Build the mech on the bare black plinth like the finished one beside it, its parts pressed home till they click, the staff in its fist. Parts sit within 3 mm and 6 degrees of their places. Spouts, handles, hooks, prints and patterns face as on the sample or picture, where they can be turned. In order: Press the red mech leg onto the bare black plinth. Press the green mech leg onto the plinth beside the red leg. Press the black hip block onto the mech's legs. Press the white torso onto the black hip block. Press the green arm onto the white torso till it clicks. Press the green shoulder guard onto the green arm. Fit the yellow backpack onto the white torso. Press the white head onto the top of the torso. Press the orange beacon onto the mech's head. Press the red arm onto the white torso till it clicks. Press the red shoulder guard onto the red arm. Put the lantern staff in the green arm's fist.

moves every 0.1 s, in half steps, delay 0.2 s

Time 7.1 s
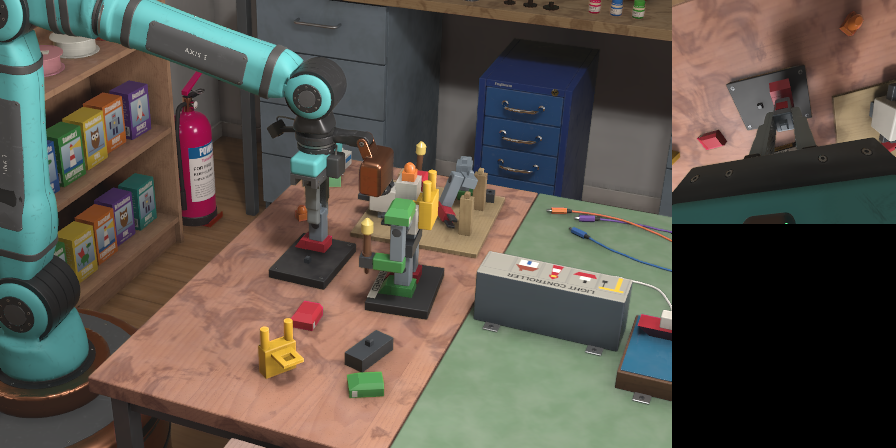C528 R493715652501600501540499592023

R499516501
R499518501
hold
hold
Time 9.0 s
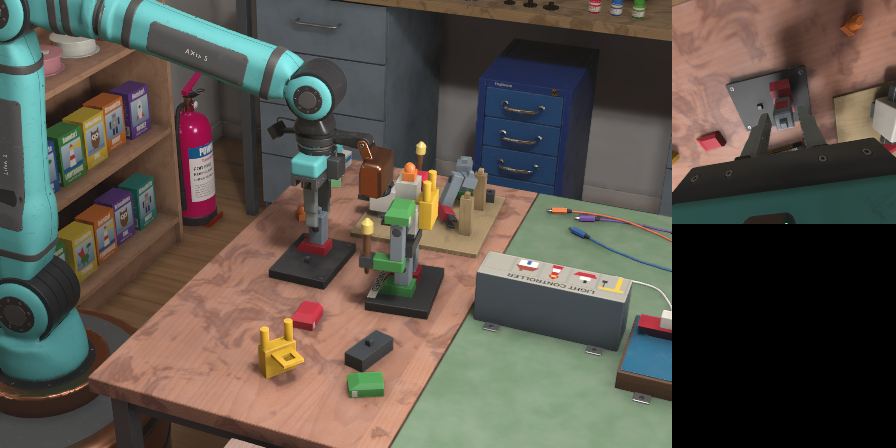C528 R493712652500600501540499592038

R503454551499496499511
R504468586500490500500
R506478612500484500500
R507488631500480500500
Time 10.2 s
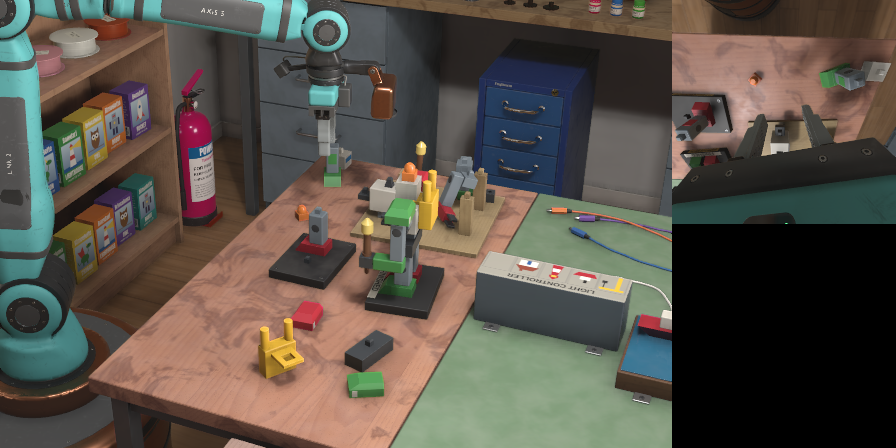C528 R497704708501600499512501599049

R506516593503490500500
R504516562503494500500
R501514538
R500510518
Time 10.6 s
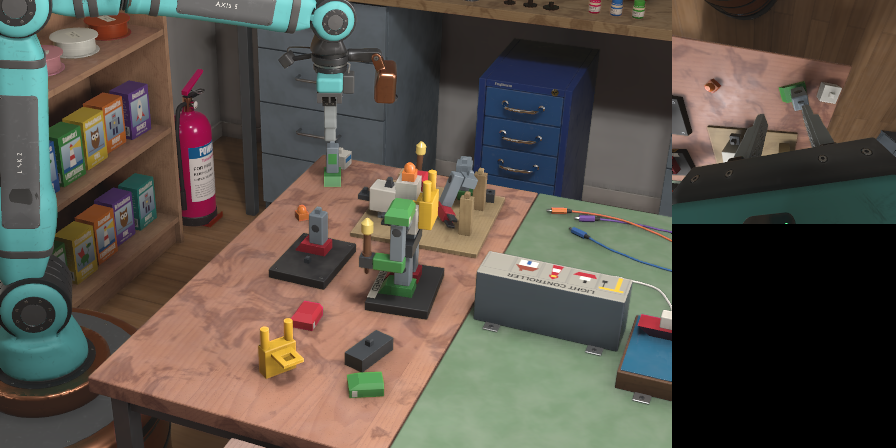C528 R498707728500600499502501600049

R499506507
hold
hold
hold
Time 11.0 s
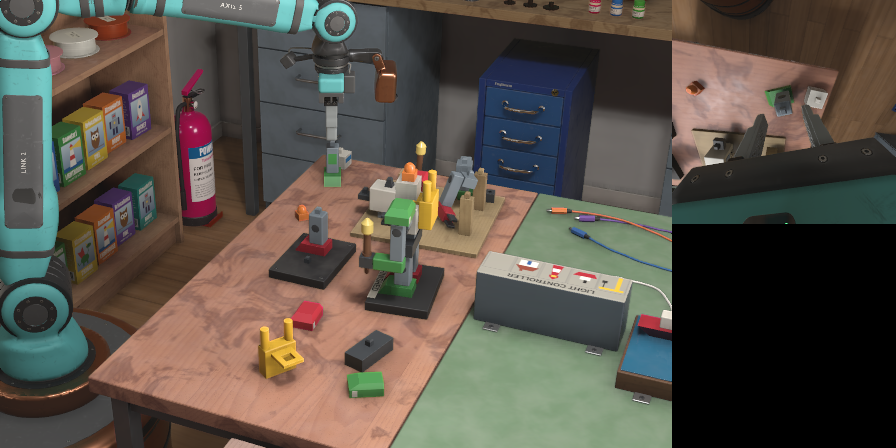C528 R499710732500600500501500600049

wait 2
R498498496
hold
R498498496
hold
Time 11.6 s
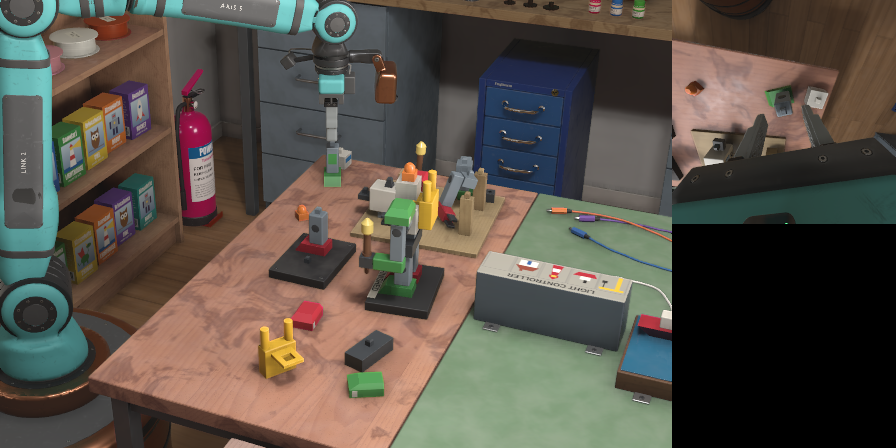C528 R499710731500600500501500600049

hold
R499508499
R499518499
R500536497
R500548497499502499500
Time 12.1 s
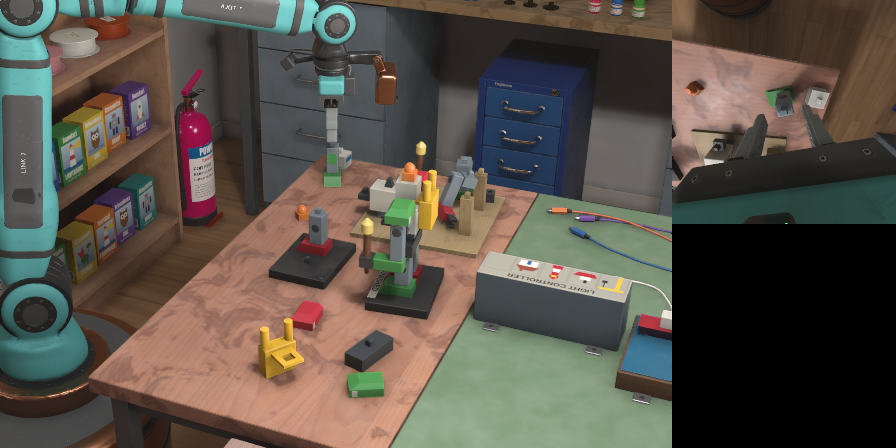C528 R499712731500600500501500600049

R499546499
R499532499
R499514499
R499504499
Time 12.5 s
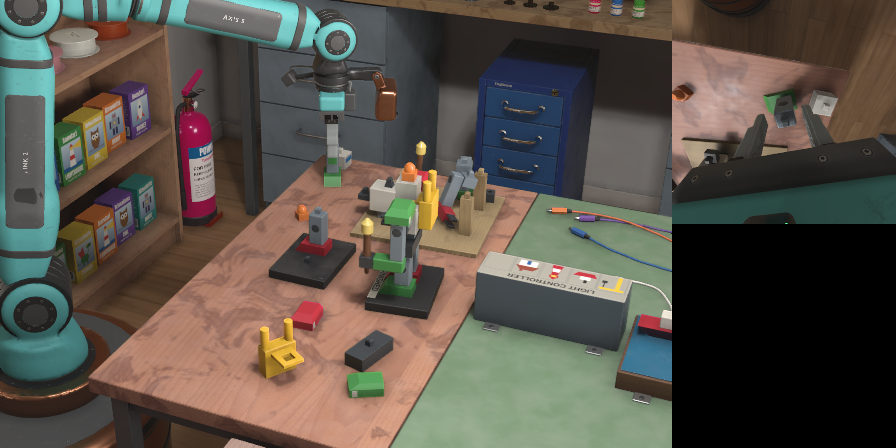C528 R499720731500600499502501600049

hold
R497498500500500500460
R499498499500500500460
R499498499500500500460
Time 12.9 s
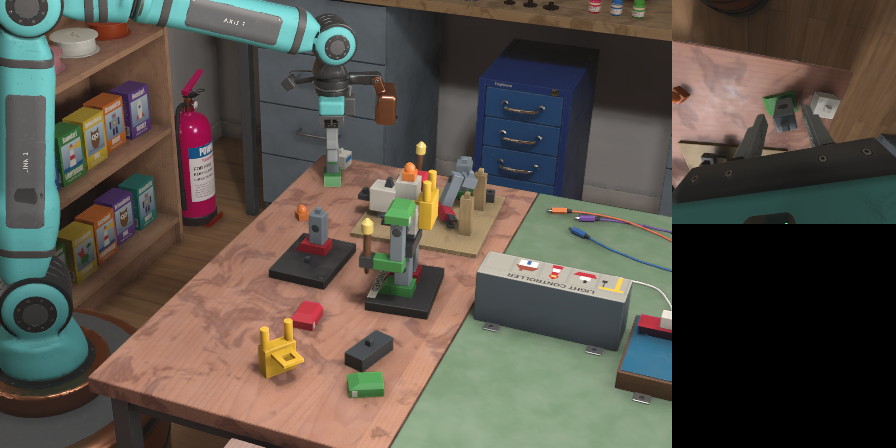C528 R499720731500600499502501600043

R499498499500500500474
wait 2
R499486499
R497474495
R496462475501504499500
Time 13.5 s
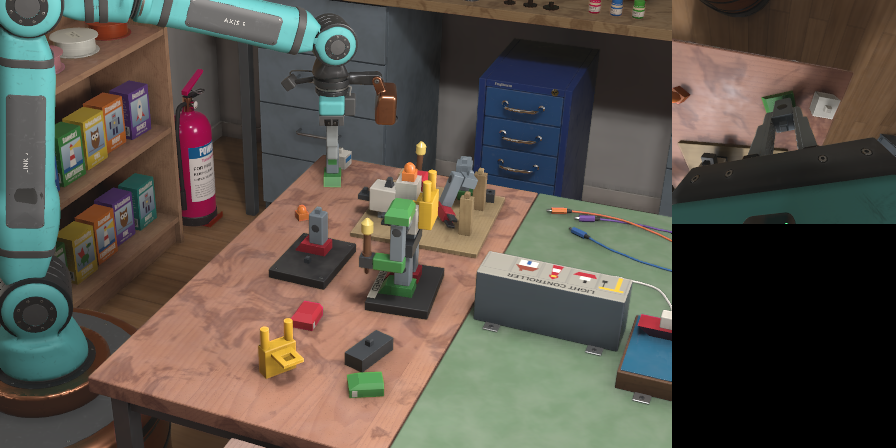C528 R499720731500600499502501600025

R492456448501512499500
R489452413500532500500
R484452388500550500500
R482452369500568500500
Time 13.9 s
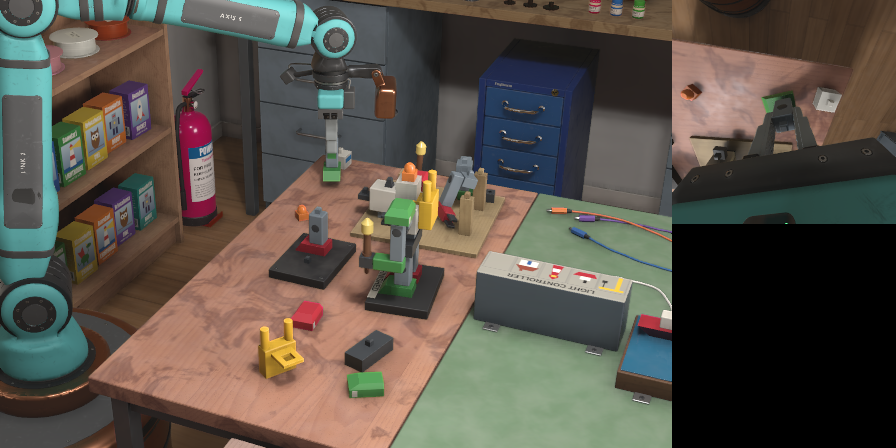C528 R498714725501600500507500600025

R481450361500580500500
R483450357499586501500
R481450355499586501500
R483450357499586501500
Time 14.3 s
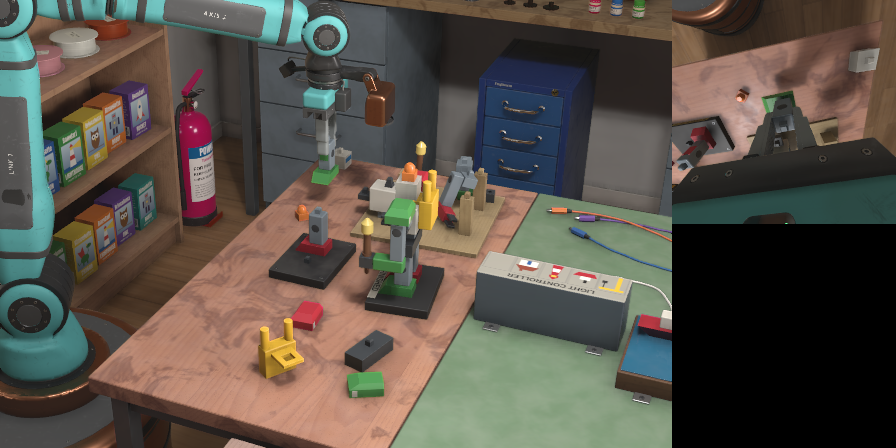C528 R495705701501600501549499587025

R483450357497588500500
R483450357497588500500
R481450358497586500500
R482452367499580501500
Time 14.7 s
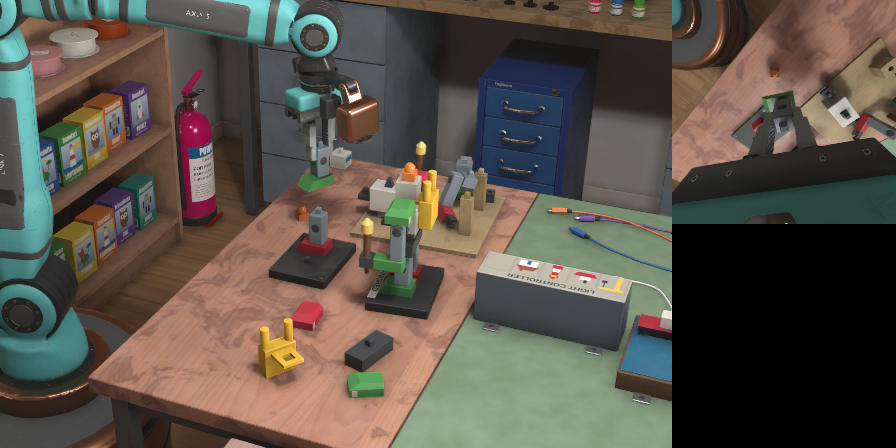C528 R492696675500600501588499548025

R484460379499574501500
R487482400499562501500
R489508421497552500500
R492546448497548500500
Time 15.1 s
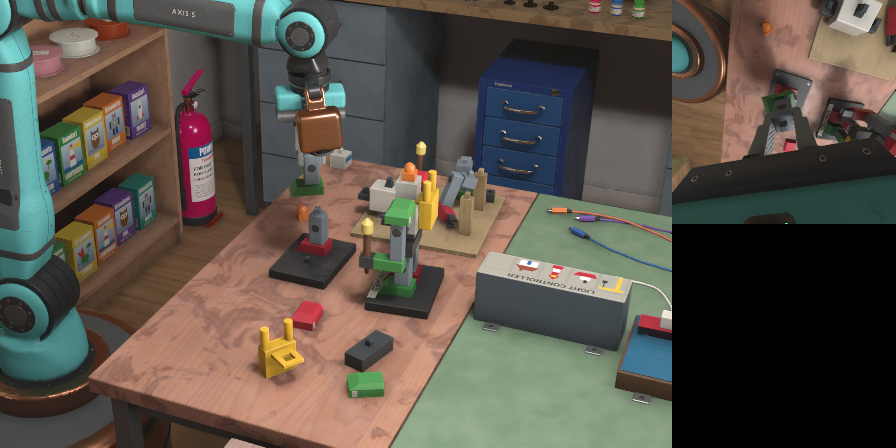C528 R489689651500600501600500500025

R495576466500548500500
R495594485500540500500
R497590495500528500500
R497568500499516499500
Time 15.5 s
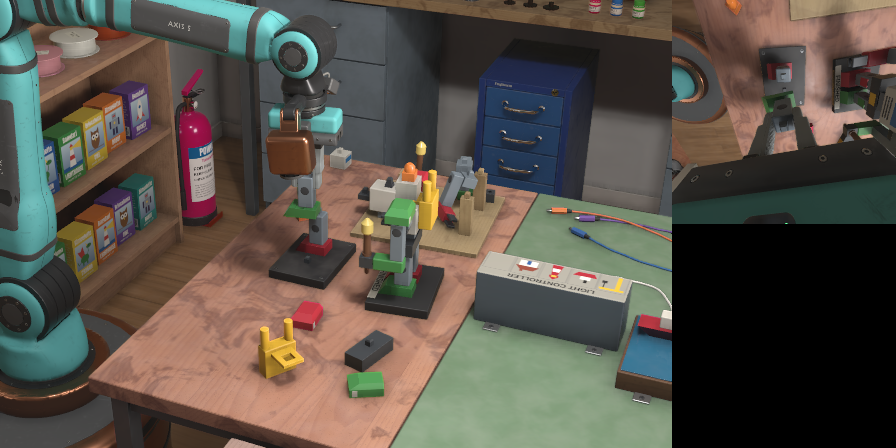C528 R488701641500600500594500466025

R499544501
R499524501500502500500
R499514501
R499506501
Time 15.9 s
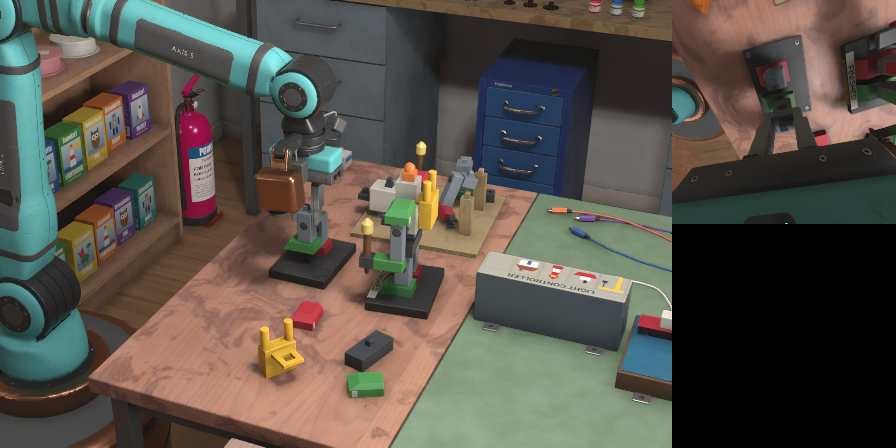C528 R488711641501600500591499460025

R499502501
hold
hold
hold
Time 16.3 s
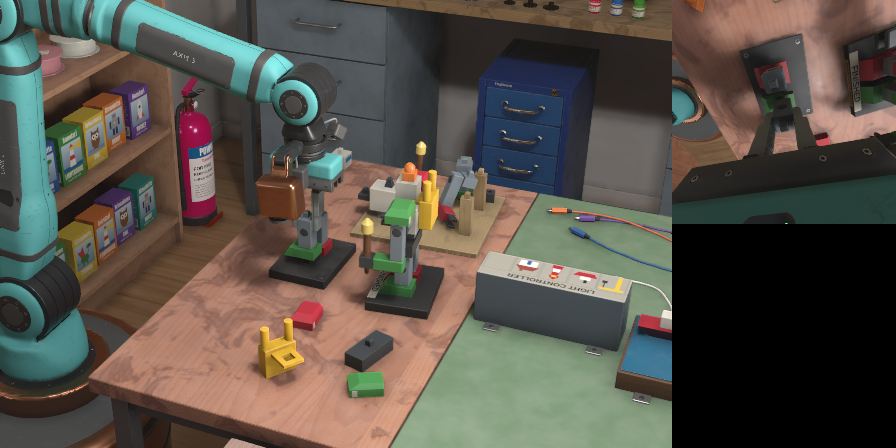C528 R488712641500600500592500460025

hold
hold
R497496503
hold
hold
R497498503
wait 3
R499498501
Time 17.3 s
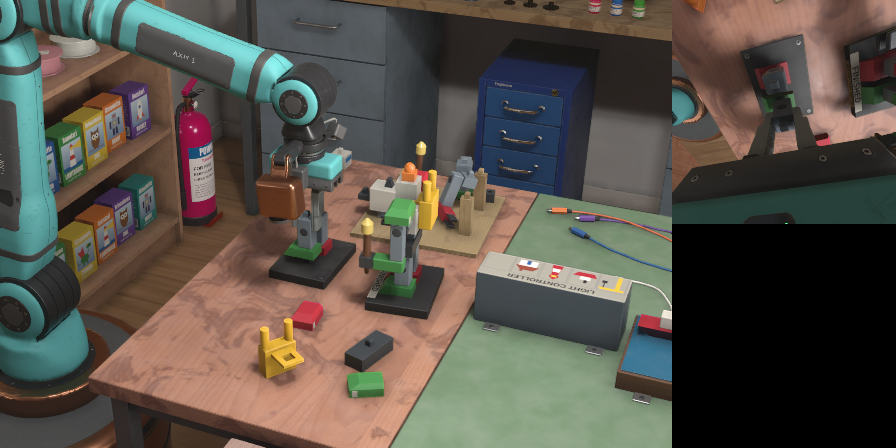C528 R488712642500600500592500460025

R499502501499498501500
R499508501
R499512501
R499514501
R499514501
R499516501
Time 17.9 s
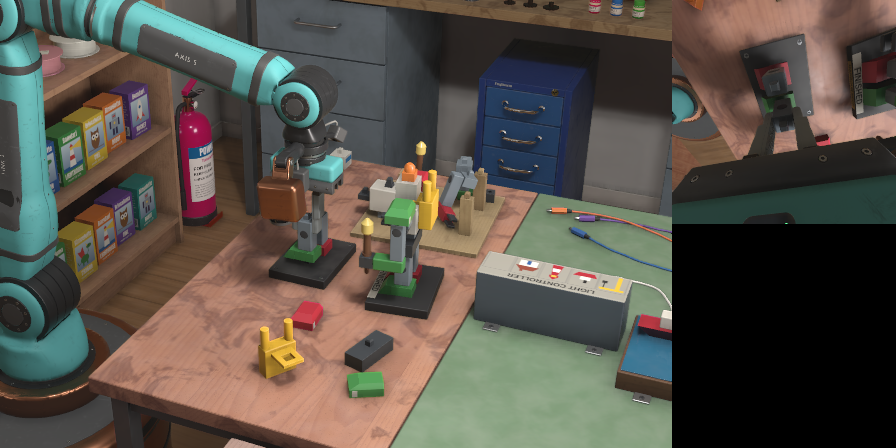C528 R488714642499600500592500461025

R499516501
R499512501
R499514501
hold
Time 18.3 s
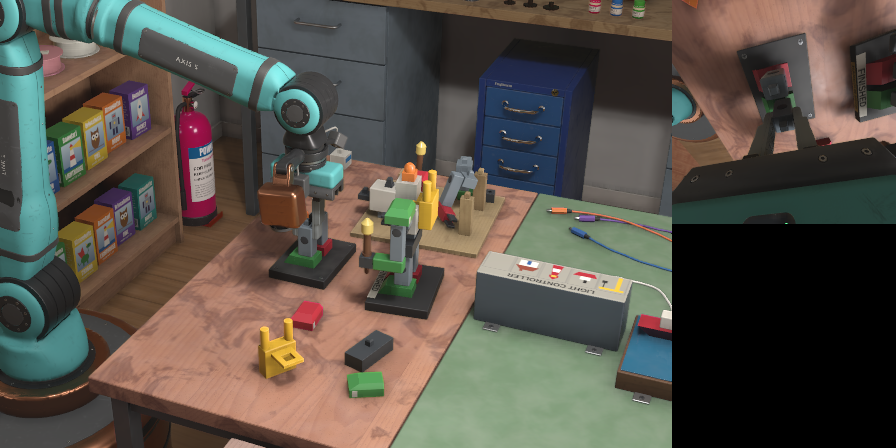C528 R488716642500600500592500461025

hold
R499506501
R497498500
R497496500
R497496500500500500515
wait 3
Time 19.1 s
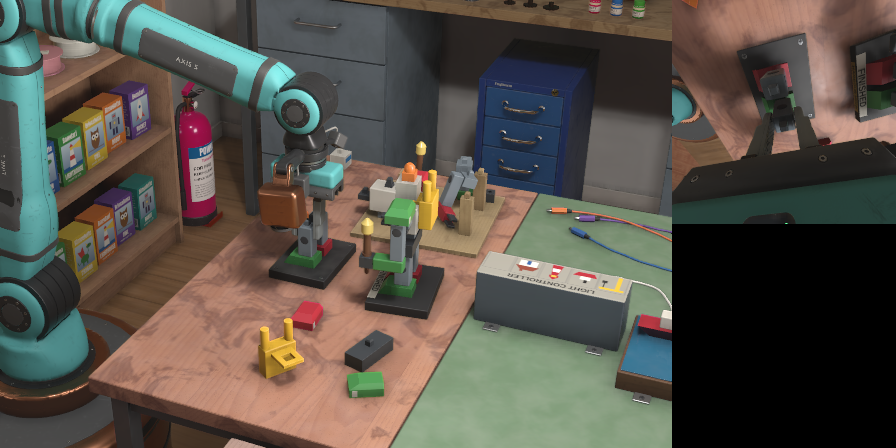C528 R488716642499600500592501461040

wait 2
R499486501
R499472501
R499456499
R495450490
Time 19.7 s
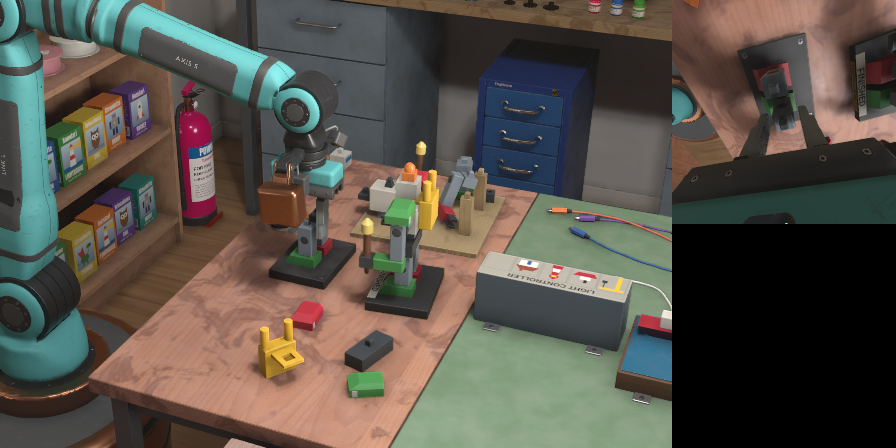C528 R488714642499600500592501461040

R494460465499502499500
R492478434500504500517
R488494399500510500500
R488504372500514500500
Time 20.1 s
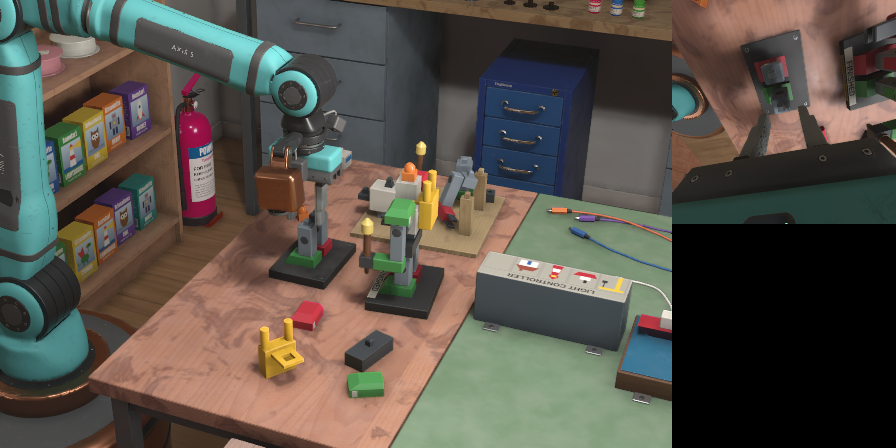C528 R488707636500600499591500460040

R497508356499518499500
R515512350499518499500
R543514357500520500500
R568514368500520500500
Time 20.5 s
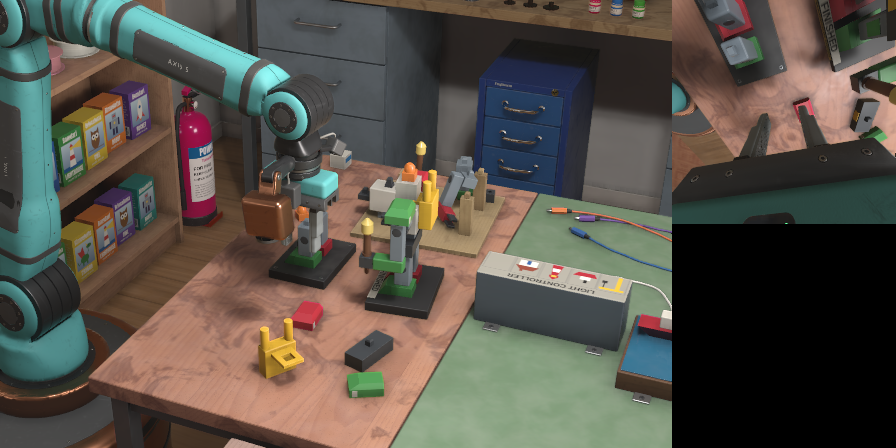C528 R488709607500600500586500450057

R590516382499520499500
R600522396499518499500
R590534416499514499500
R571546437499510499500
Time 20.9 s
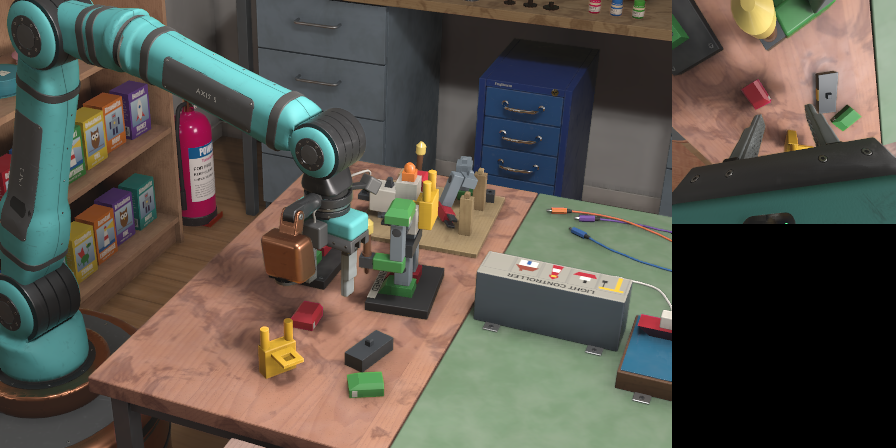C528 R502712588500600500580500440057

R540544463499506499500
R519534485
R504518496
R500510500
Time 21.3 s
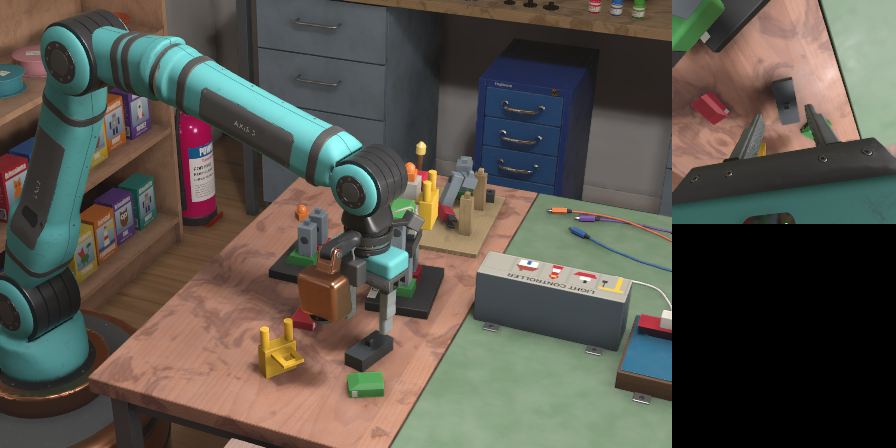C528 R512720579500600500577500437057

R499502501
hold
hold
hold
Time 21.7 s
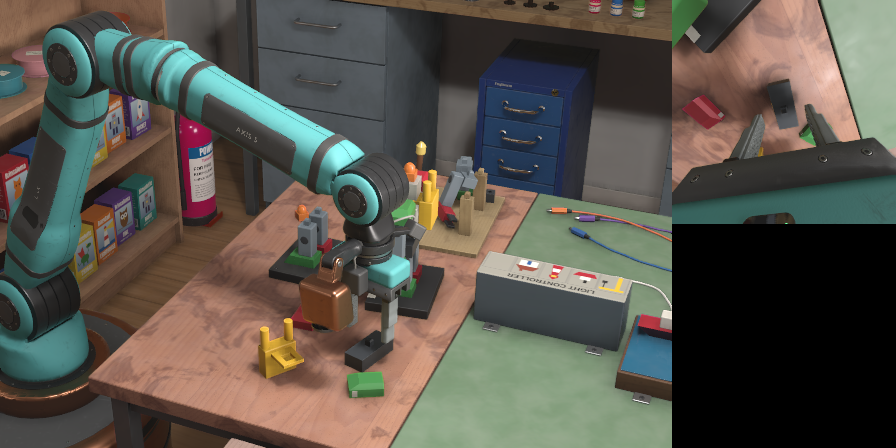C528 R512722579500600500577500437057

hold
R499506501
R499516501
R500534503
R500544503
R497542503
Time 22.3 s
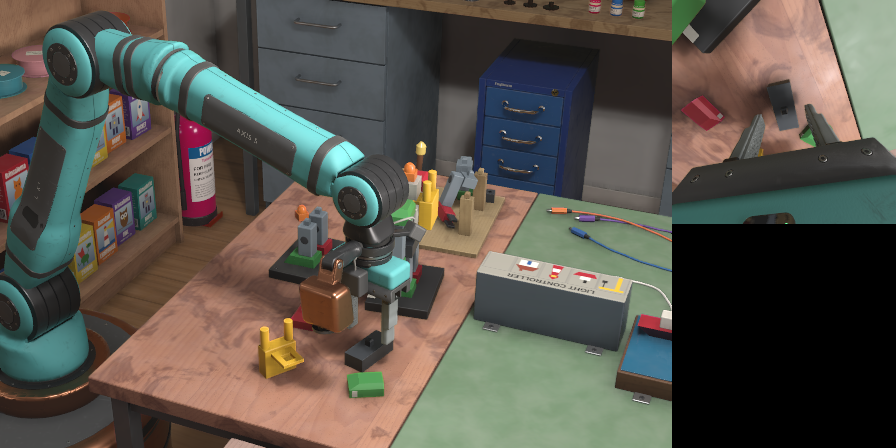C528 R512725579501600500577500437057

R499530501
R497514503
R499504501
hold
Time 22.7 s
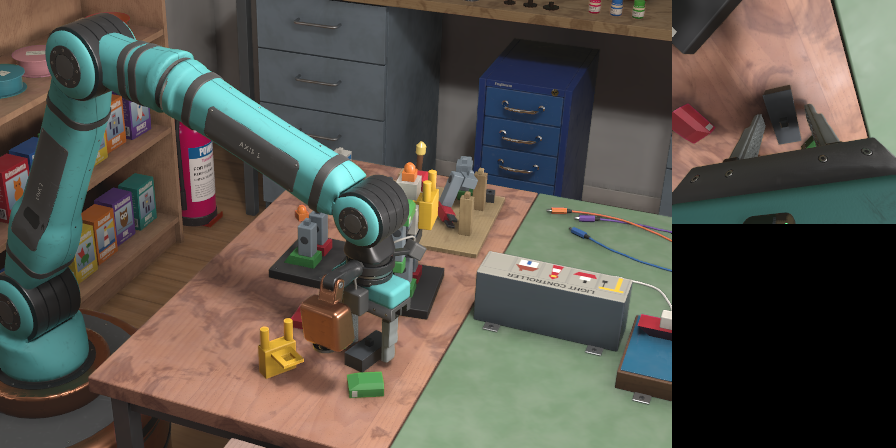C528 R512732579500600500577500437057

R497496500500500500460
R499496501500500500460
R499496501500500500460
R499496501500500500490
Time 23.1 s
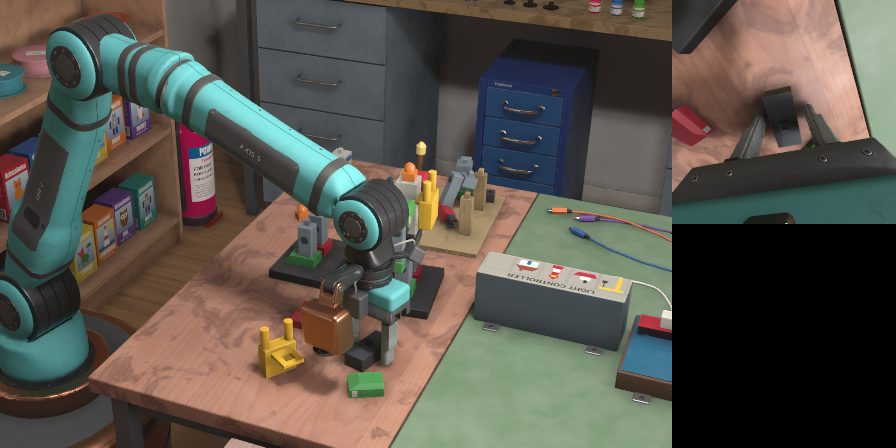C528 R512732579500600500577500437034

R499498501500500500490
R499498501500500500490
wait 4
R497486503
R497472503
R499448501
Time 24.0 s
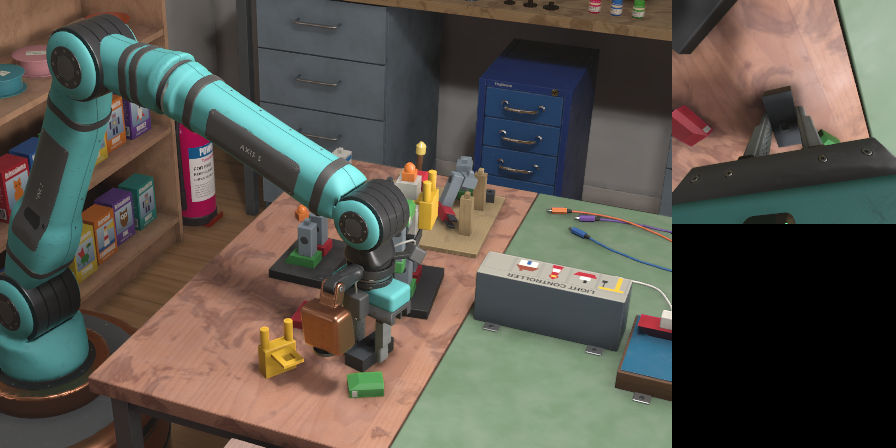C528 R513732579500600500577500437032

R496426502
R493402505499496499500
R487390512500492500500
R476400524500490500500
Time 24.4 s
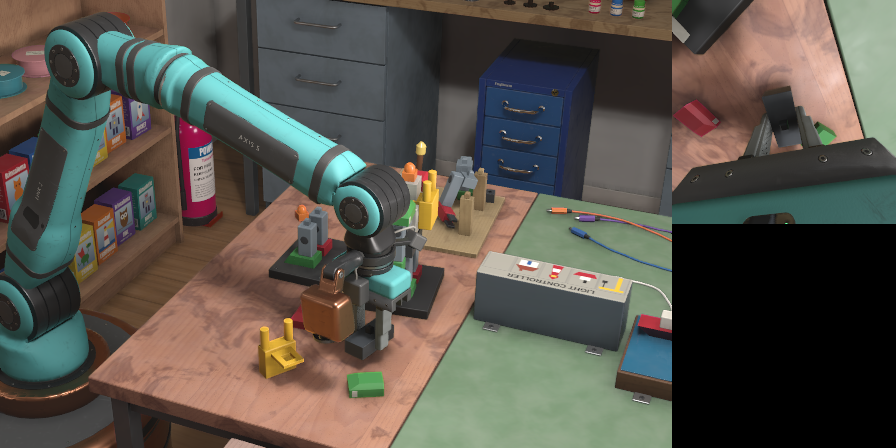C528 R512720579500600500578500437032

R463424539500490500500
R443452559500490500500
R428472575500490500500
R418484593500488500500
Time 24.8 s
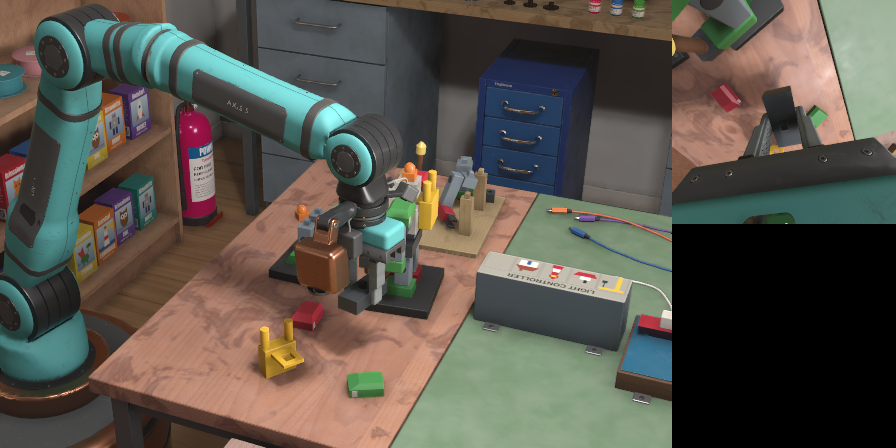C528 R506706585500600500582500442032

R416488607500488500500
R427488622500486500500
R443488631500486500500
R466490638501486501500
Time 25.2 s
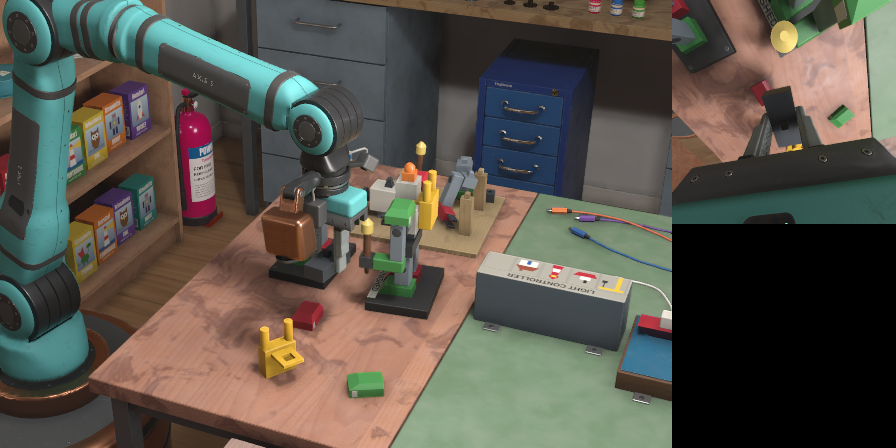C528 R492703604501600500586499448032

R486490640501486501500
R503490639501488501500
R512490631500488500500
R514498611
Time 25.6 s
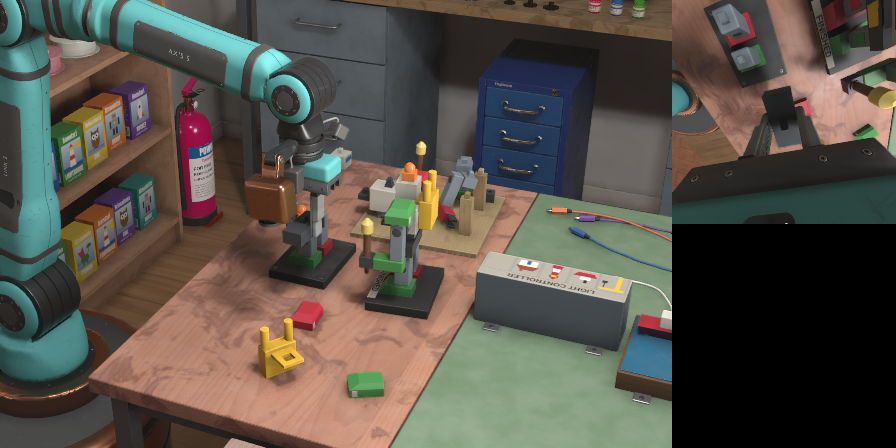C528 R488702626500600499590500455032

R512504586501494499500
R508514552503498500500
R504518525
R501516508
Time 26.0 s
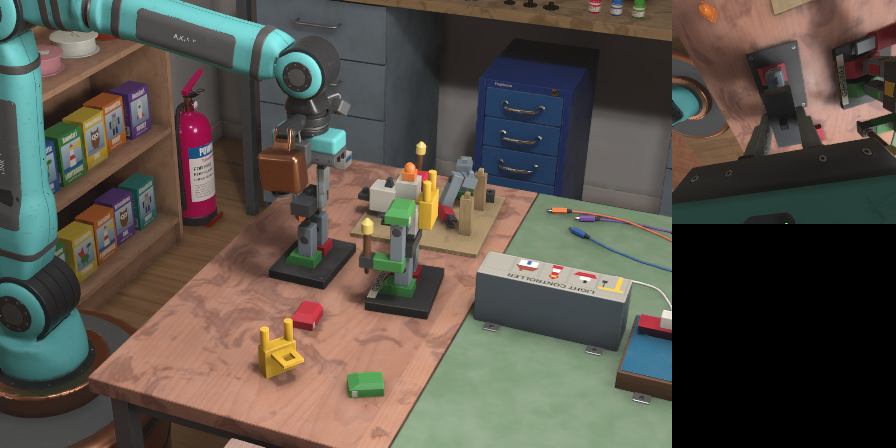C528 R490702645500600499592499460032

R500512503
R499506501
hold
R499500501
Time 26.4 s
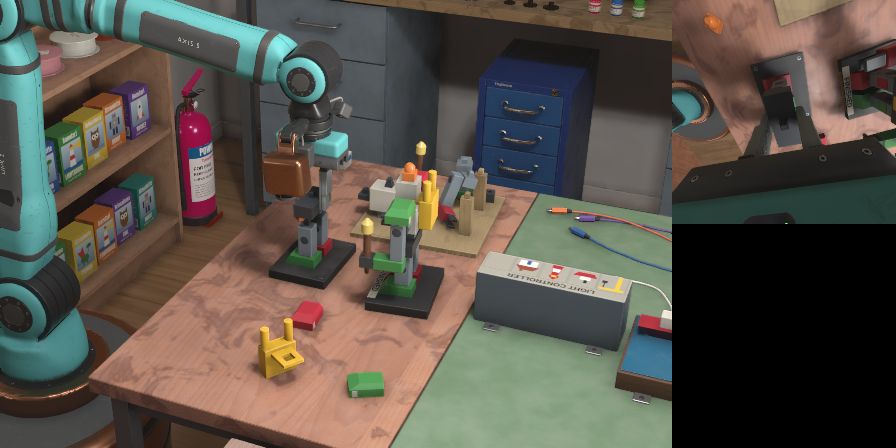C528 R491706647500600500592500460032

hold
hold
hold
R497498500
R497502500
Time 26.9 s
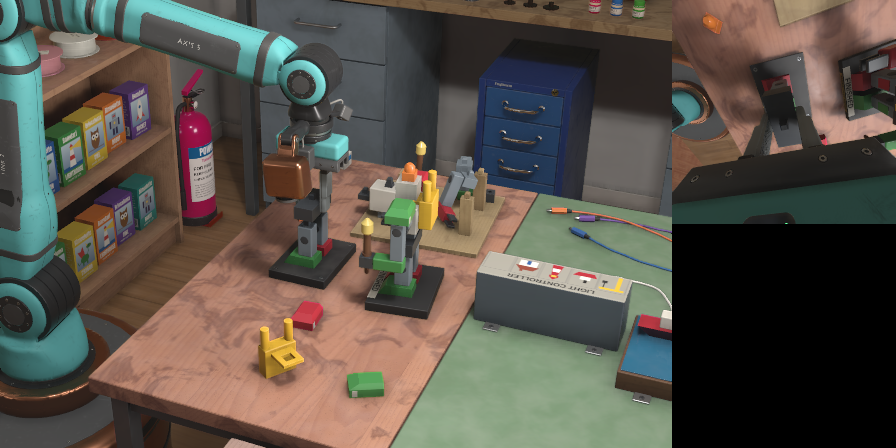C528 R491706647500600500592500460032

R499508501
R499512501
R499514501
R497514500
R499514501
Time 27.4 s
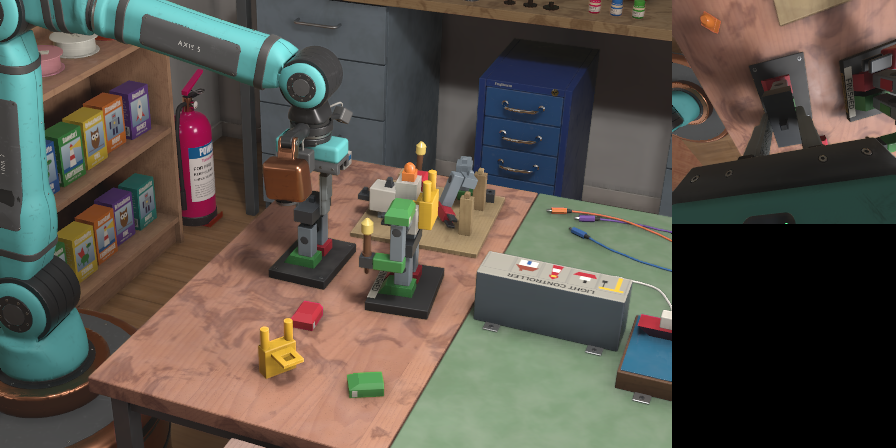C528 R491708647500600500592500460032

R499514501
R499514501
R499516501
R499518501500500500500
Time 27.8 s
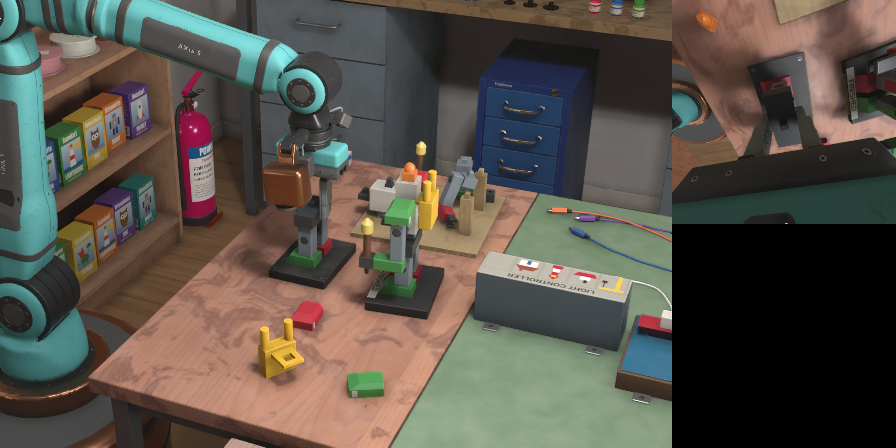C528 R491710647500600500592500460032

hold
hold
R499520501
R499522501
R499524501
R499526501
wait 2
R499532501
R499536501
R499538501500500500500
R499538501
hold
